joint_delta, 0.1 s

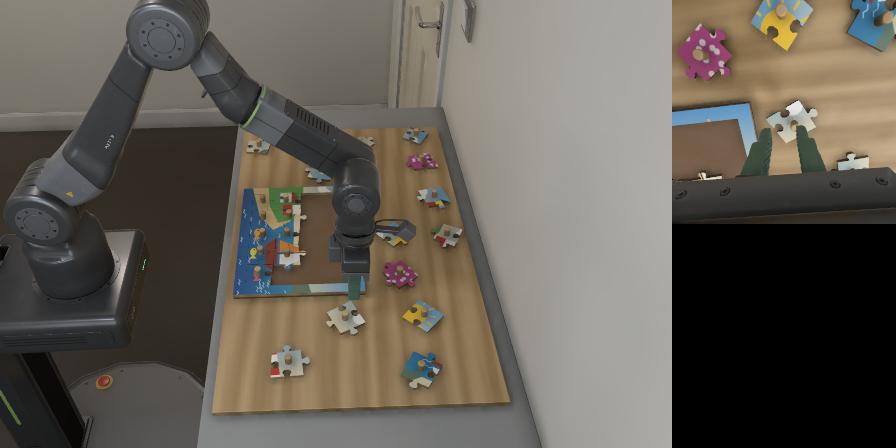R joints 5 46 79 0 56 -2, 594 -113 92, -1 0 -100, -5 -100 0, 27. Torso joints 506. Base. Camera 521 -913 975, 4 74 -67, 100 -6 -1

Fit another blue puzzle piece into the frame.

R544550400500544581500 B500500500
